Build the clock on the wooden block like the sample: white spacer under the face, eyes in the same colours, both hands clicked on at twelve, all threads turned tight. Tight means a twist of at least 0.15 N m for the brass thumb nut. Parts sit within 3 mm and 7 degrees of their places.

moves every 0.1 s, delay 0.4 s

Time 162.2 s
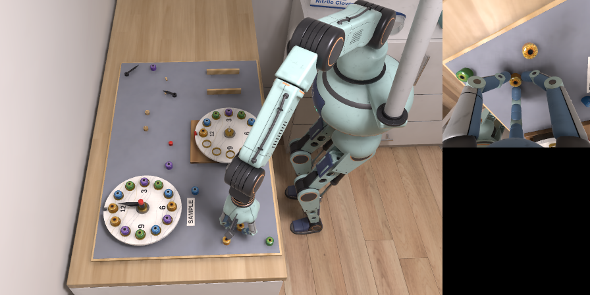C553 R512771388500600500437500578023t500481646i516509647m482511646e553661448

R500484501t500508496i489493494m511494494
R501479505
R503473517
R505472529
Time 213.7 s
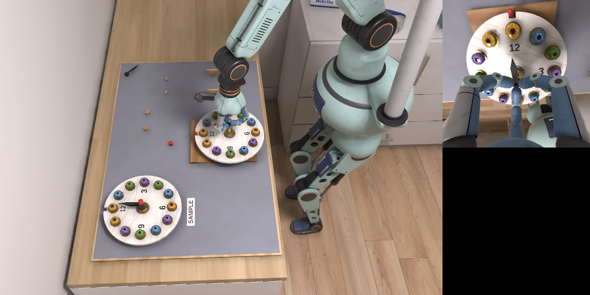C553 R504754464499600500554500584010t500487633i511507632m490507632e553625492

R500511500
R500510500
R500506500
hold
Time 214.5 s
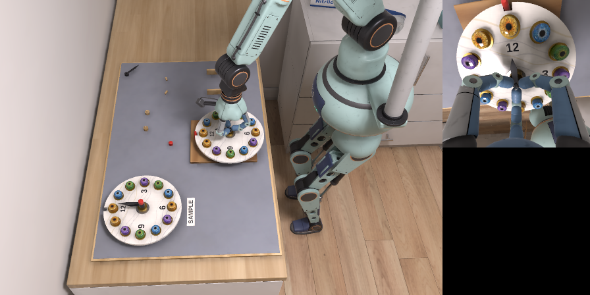C553 R505760465499600501556500583010t500487633i511507632m490506632e550627490

R499507500
R500509500
R500512500
R499514500t500518486i477486478m522487479
R499516500
R499516500
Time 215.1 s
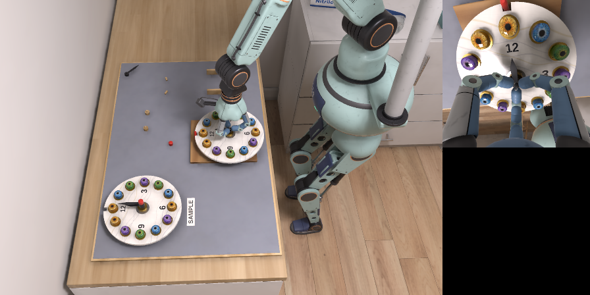C553 R505760465499600500557500582010t500486632i511507632m489506632e550628490

hold
hold
R500511501
R500506501i477486480m522487481
R499503500
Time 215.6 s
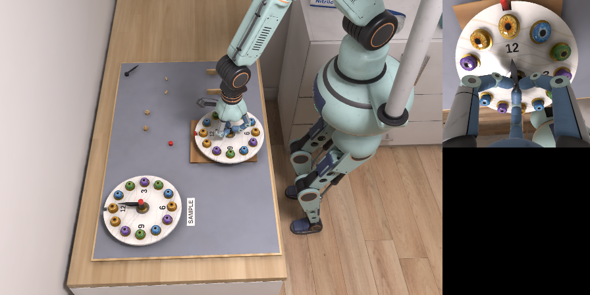C553 R505761464498600500557501582011t500486631i511507630m489507630e549628490

R499499500
R499497500
R499496500
Rt500518485i477486477m522487478
hold
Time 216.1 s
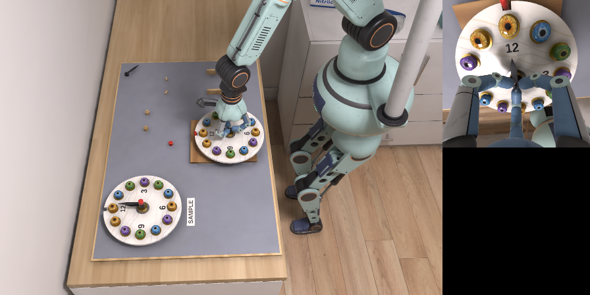C553 R505761465499600500557500582010t500486631i511507631m489507631e550628490

hold
hold
hold
R500499501500501500500
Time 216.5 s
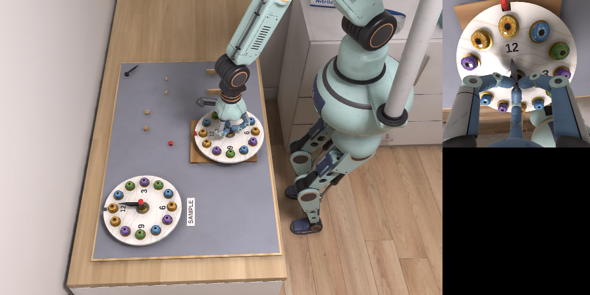C553 R505760465499600501557500582010t500487633i511507632m490507632e550628490

R500499501500502500500
R500501500
R500503500
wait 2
Rt500510493i487492490m512492490
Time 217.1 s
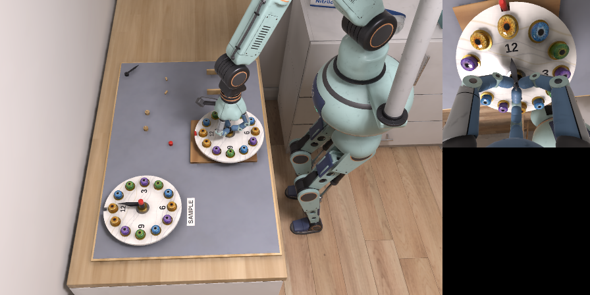C553 R505760465500600500558500581010t500487633i511507632m490507632e550628490

Rt500501500i499500500m501500500
Rt500498500i502501500m498501500
Rt500495500i504502500m496502500
Rt500493499i506504500m493504500
Rt500494500m494503501
R501501500t500497500i503502501
hold
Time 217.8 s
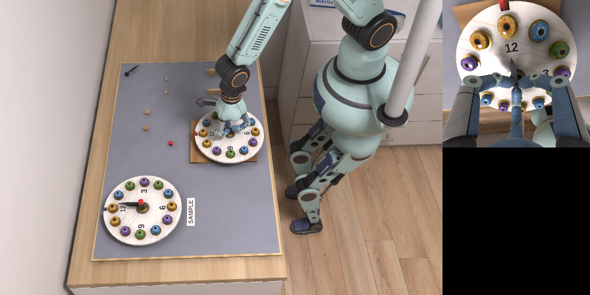C553 R505761465499600501558500581011t500486633i511507632m489507632e550628490

R500498500t500501500i501500500
R500493500t500501500
R500488500
R501484500
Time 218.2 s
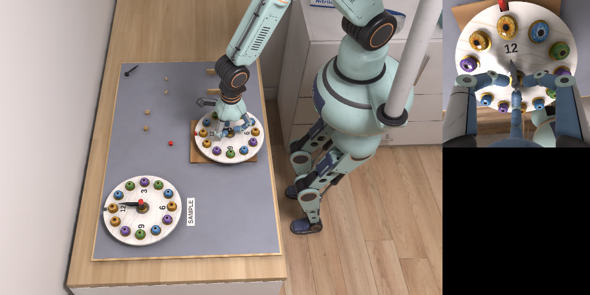C553 R505761465500600501558500581024t500479633i517511633m483510632e549628490

R496481503
R489481510500500501500
R478484518500500502500
R468488527500500503500
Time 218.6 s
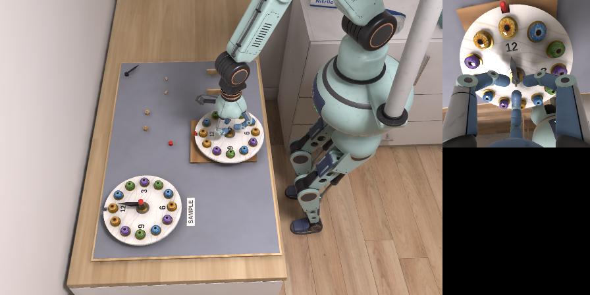C553 R505757465499600501558500581024t500480633i517510632m483510633e551626491

R461494532501500504500
R459498534501500504500
R458499534501500504500
R459500534501500505500
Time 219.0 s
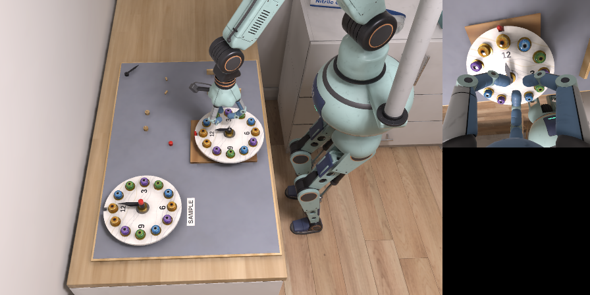C553 R498749470497600500558501581024t500480633i517510632m483510633e554623495

R459500535501500505500
R459500535501500505500
R459500534501500505500
R460500534501500505500
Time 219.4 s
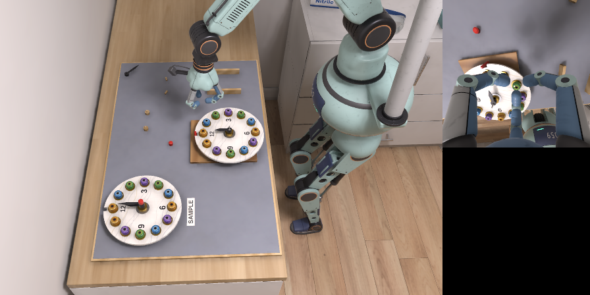C553 R480748485492600501558504581024t500480633i517510632m483510633e548627501

R460500534500500505500
R459500534500500505500
R459500534501501504500
R459500534501501504500
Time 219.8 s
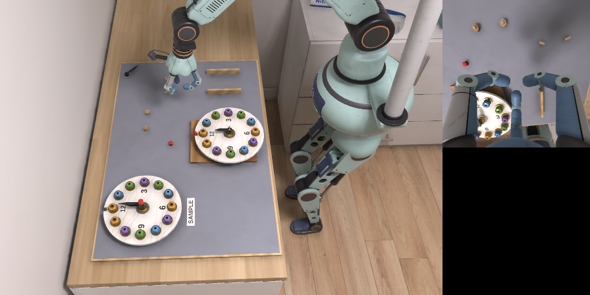C553 R462748500485599502558507581024t500480633i517510632m483510633e540632507

R459501534501500505500
R459501534501500505500
R459504534501500505500
R459510534501500505500
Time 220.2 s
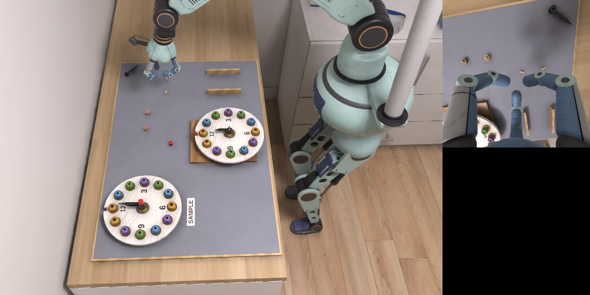C553 R444748515480598502558510581024t500480633i517510632m483510633e532641514

R465519529500500504500
R473529522500500504500
R482533515
R491528506
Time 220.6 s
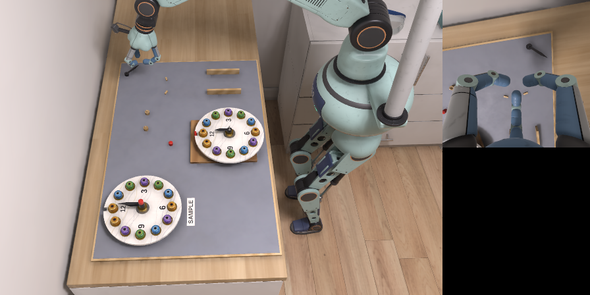C553 R425749531474596503557513581024t500480633i517510632m483510633e523655521

R497517501
R499507500
hold
hold
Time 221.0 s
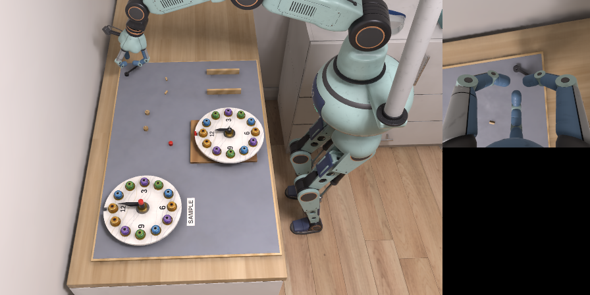C553 R415761539471596503557515581024t500480633i517510632m483510633e516674526

hold
hold
R498505500
R496511500
R495518500501499500500
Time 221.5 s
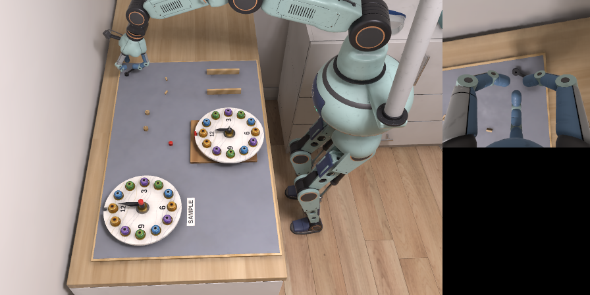C553 R414764540470595503557515581024t500480633i517510632m483510633e515678527

R494521500
R494519500500499500500
R495514500
R497508500
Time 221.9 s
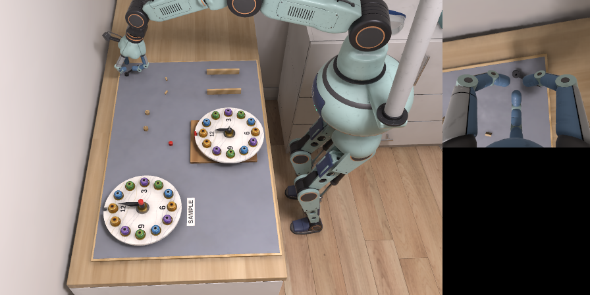C553 R413768540470595504556515581024t500480633i517510632m483510633e515681527

hold
hold
hold
Rm500499501
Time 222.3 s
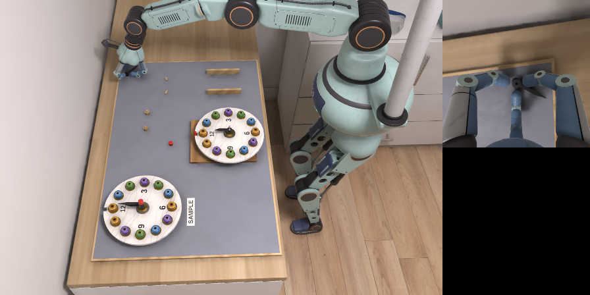C553 R411774540470595504555514582025t500480633i517510632m482511633e513692527

hold
hold
Rt500505500i496497500m504497500
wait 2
Rt500504500i496498500m504497500
Rt500504500i496498500m504497500
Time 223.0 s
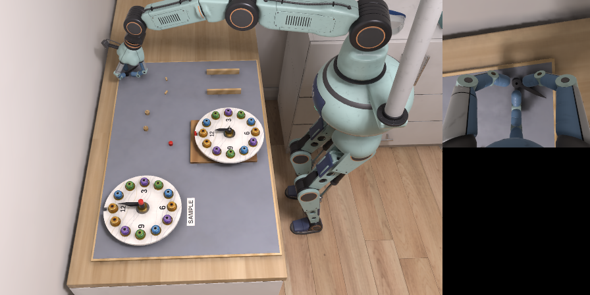C553 R411774540471596503556514582024t500480633i517510632m483510632e513693527

Rt500504500i496498500
Rt500504500i496497500m504497500
Rt500499500i500500499m504497500
Rt500503498i495497497m505497497
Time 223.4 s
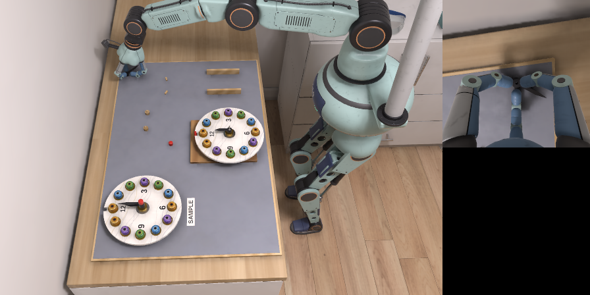C553 R411774539471596503556514582015t500485633i513508632m485509632e513693527

Rt500511492i486492488m514492488
Rt500518486i478487479m521488479
Rt500520483i476486475m524487476
R499501500
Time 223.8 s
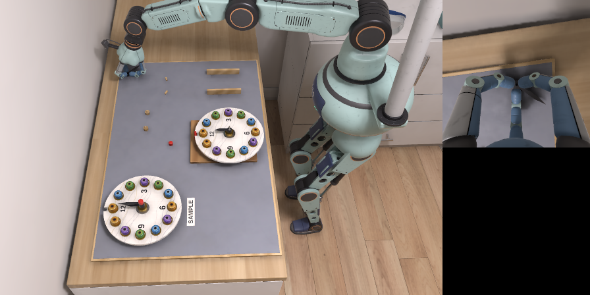C553 R411774539471595504555514582010t500488633i511506633m487507633e513693527

R499498500
R501493499
R505487498t500518485i477487478m522487479
R516486496t500514488i481489483m518489484
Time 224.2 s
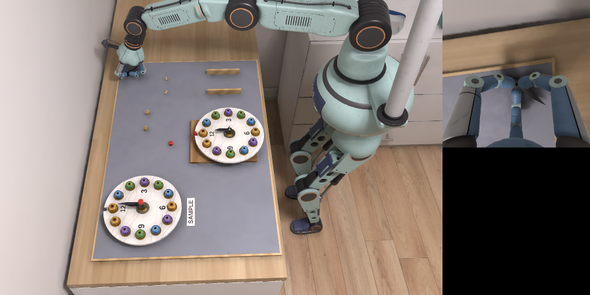C553 R411774539471596504556514582010t500488633i511506633m488507633e513693527

R530489492t500514489i481489484m518490485
R539494489
R542499488500500499500t500515488i480489483m519489484
R536504490t500517486i478488480m521488481
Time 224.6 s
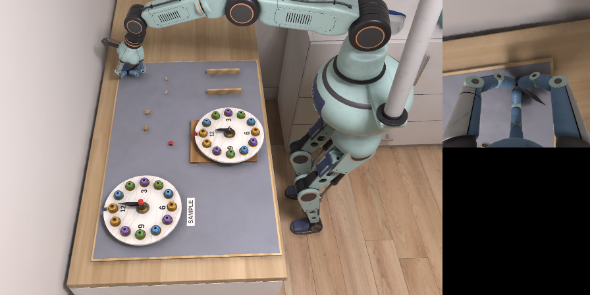C553 R412771539470595504555514582010t500489633i511506633m488507633e514687527

R525507493t500518484i476487477m523487478
R513507497i477487478m522487479
R505504499t500514488i481489484m518490485
hold
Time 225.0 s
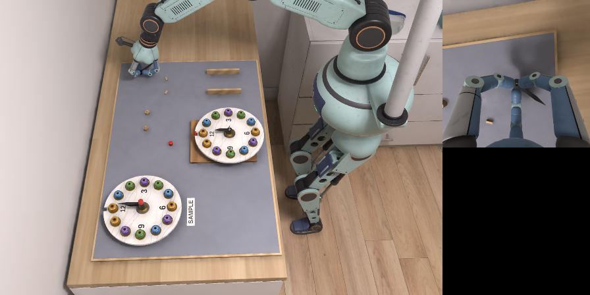C553 R427768535469595504555515582010t500488633i511506633m488507633e520663524

hold
hold
hold
R500504500
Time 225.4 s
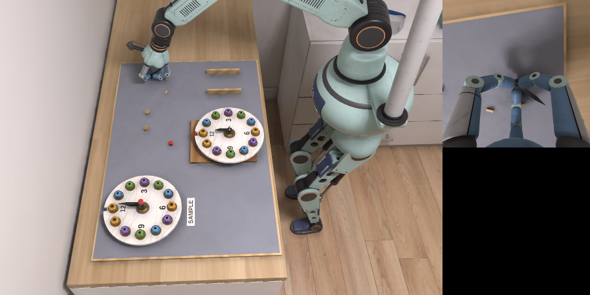C553 R434771533470595504555514582010t500489633i511506633m488507633e522658523

R500509500
R500511500
R500510500
R500506500
Rt500515488i480489483m519489484
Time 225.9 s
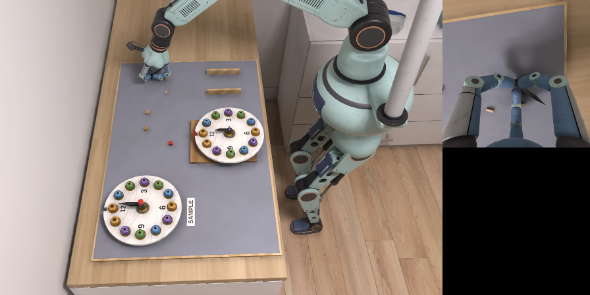C553 R434771533470595503555514582010t500488633i511506633m488507633e521659523

Rt500517486i478488480m521488481
Rt500519484i476487477m523487478
Rt500515488i480489483m519489484
Rt500505496i492496495m507496495
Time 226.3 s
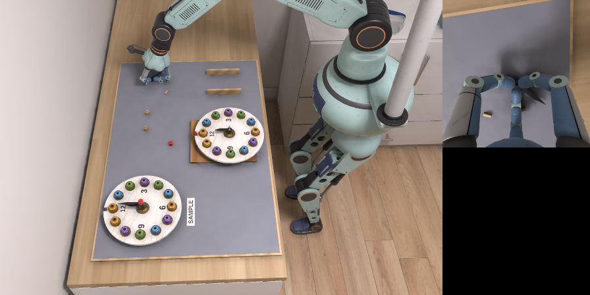C553 R434774533470595503555514582010t500488633i511506633m488507633e520661523

Rt500499500i501500500m499500500
Rt500496500i503502500m497502500
Rt500494500i505503500m495503500
Rt500491500i507505500m492505501
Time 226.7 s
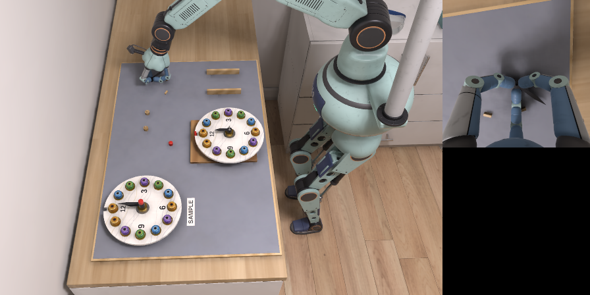C553 R434774533471596503555514582010t500489633i511506633m488507633e520661523

Rt500494500i505503500m490506502
Rt500497500i502501500m490506503
R501502500m490506503
R501497500m490506504
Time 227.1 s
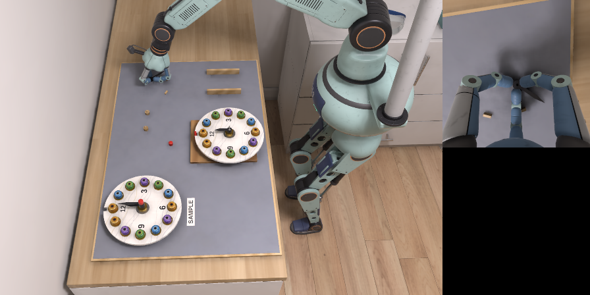C553 R434774533471596503555514582016t500484633i514508633m487507631e520661523

R501490500m490505504
R500480500500500498500m493504503
R499474500499500495500m501499501
R497479500498500487500m507496499
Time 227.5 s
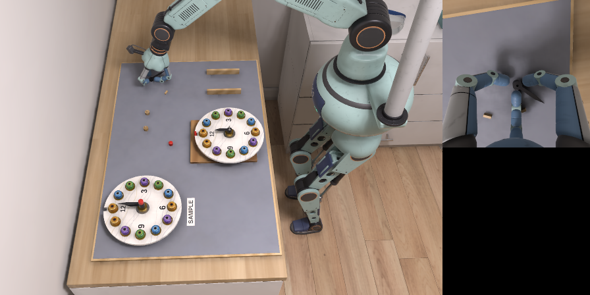C553 R434774533471596503555514582025t500479633i517510633m483510631e520661523

R496488500498500481500
R496495500498500482500
R498499500498499488500
R500500500499499493500
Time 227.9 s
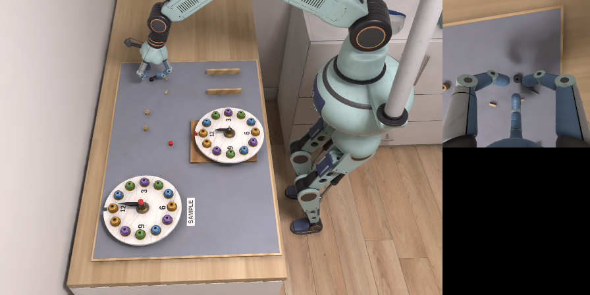C553 R434766533476597503556512582030t500479633i517510633m476514634e522658523

hold
hold
hold
hold
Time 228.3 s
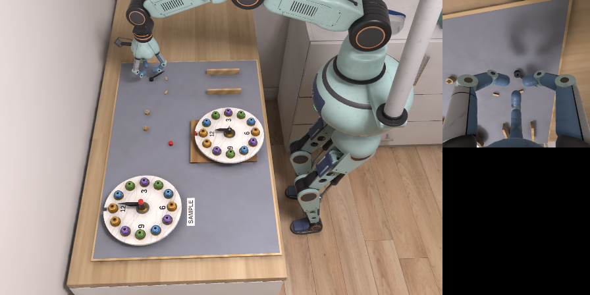C553 R433764533499600500557501582025t500479633i517510633m482510633e516672524

R501506500500502500500
R502513500500504500500
R502519500500506500500
R502522501500507500500
R502520501500506500500
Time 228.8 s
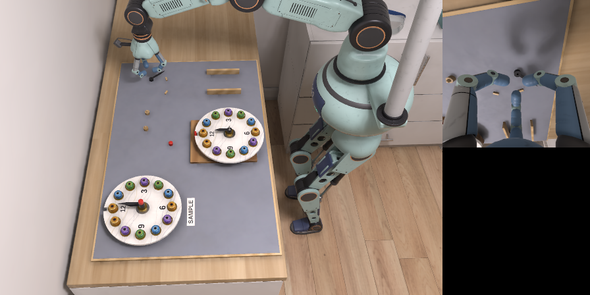C553 R433764533500600500557500582025t500479633i517510633m482510633e516675524

R501515501500505501500
R501508500
hold
hold
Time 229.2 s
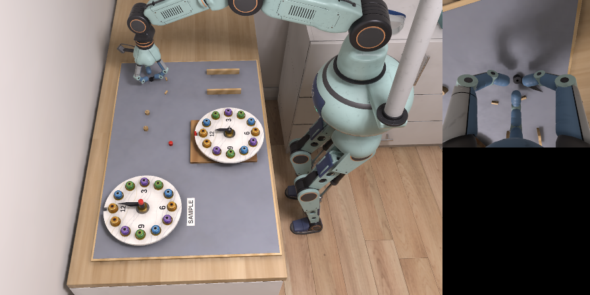C553 R434772533500600500564500576025t500479633i517510633m482510633e515678524

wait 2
Rt500504500i495497500m505497500
hold
Rt500504500m505497500
Rt500504499i495497499m505497499
Rt500505499i495497499m505497499
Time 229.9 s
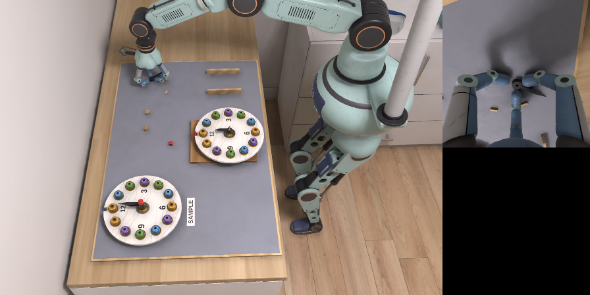C553 R435775533499600500567501574025t500479633i517510633m482510633e515679525

Ri499500500m501500500
Rt500503497i495497496m506497495
Rt500509492i485492487m515491487
Rt500515487i478487478m523487478
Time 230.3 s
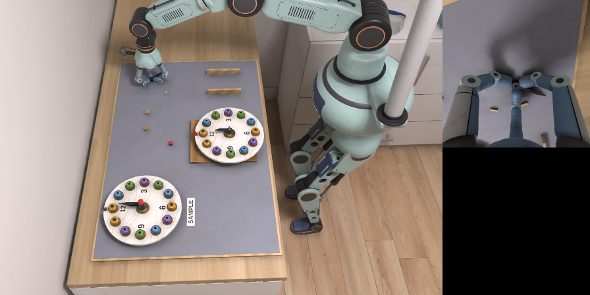C553 R435775533499600500567501574014t500484633i512507633m487507633e515679525

Rt500517487i477487477m523487478
R500498500
R500495500i476487477m522487479
R500489500t500517486
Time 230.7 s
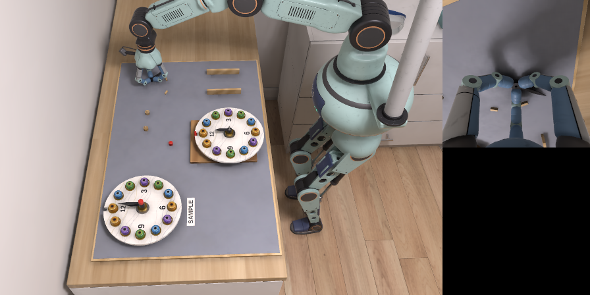C553 R435775533499600500567500574011t500486632i511506632m489506632e515679525

R501482499
R504472496500496499500
R509461492500491499500
R516459485500485500500
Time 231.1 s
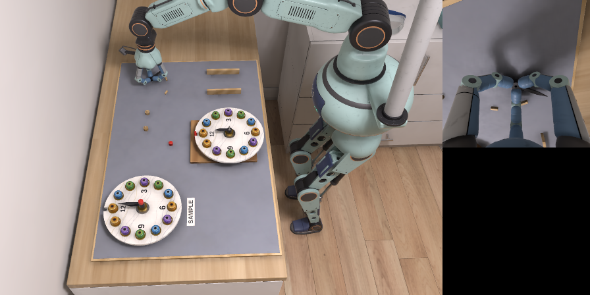C553 R435774533499600500567501574010t500486632i512506632m489506631e515678525

R524465477500478500500
R528477472500474500500
R529487470500472499500
R529495470500472499500
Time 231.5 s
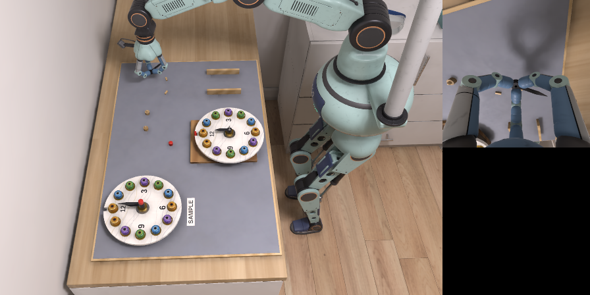C553 R436762531500600500562500578010t500486632i512506632m489506632e517669523

R530498470500471500500
R530500471500471500500
R530500471500472499500
R530500470500472499500
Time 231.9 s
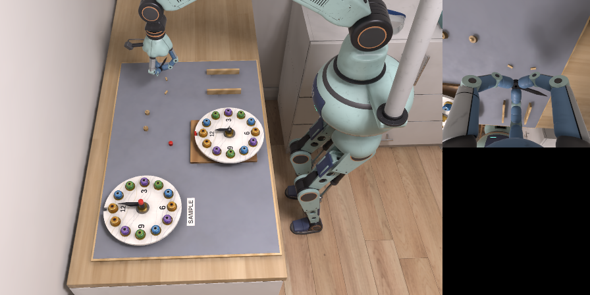C553 R448751520499600500529500596010t500486632i512506632m489506632e526650517

R529500470500472500500
R529500471500472500500
R530500470500471499500
R530500470500471499500i476487476m522487480
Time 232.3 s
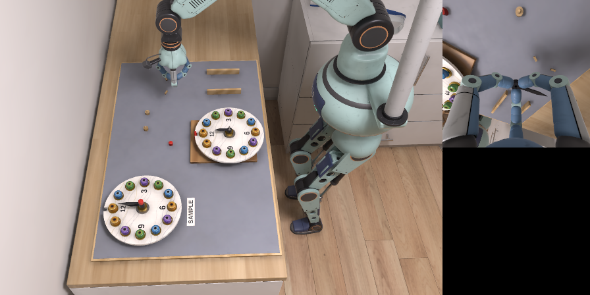C553 R461751507500600500485500599010t500486632i512506632m489506632e533639511

R530500471500472499500
R530500471500472500500
R530500470499472500500
R530500470499472499500
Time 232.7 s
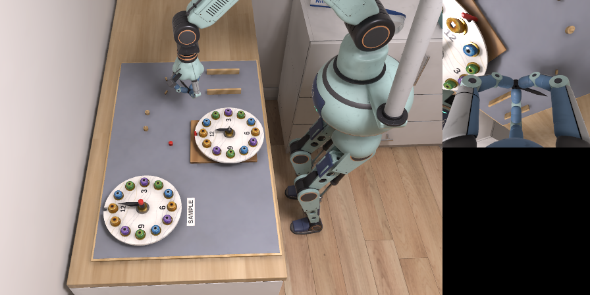C553 R474751494500600500445500584010t500486632i512506632m489506632e540632505

R530500470500471499500
R529502471500472500500
R527503473500474500500
R523504478500478499500
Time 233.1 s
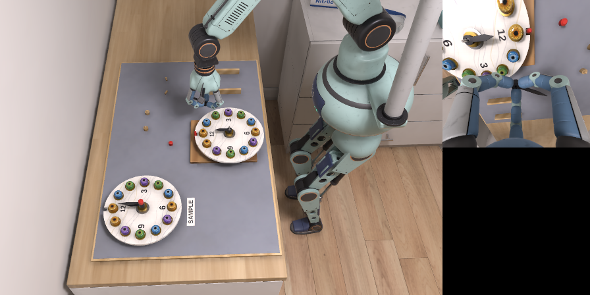C553 R487751481499600500415500553010t500486632i512506632m489506632e547627500

R517505483499484499500
R509505490499491500500
R503503497
hold
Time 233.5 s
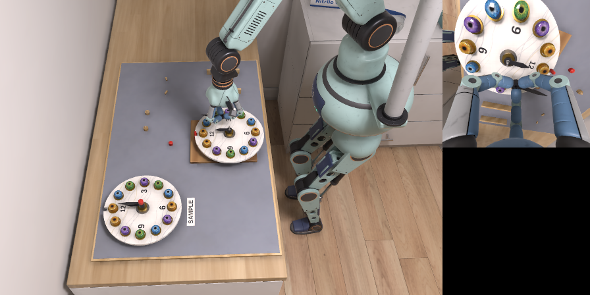C553 R500751468499600500401499513010t500486632i512506632m489506632e552624494

hold
hold
hold
R500502501500504500500
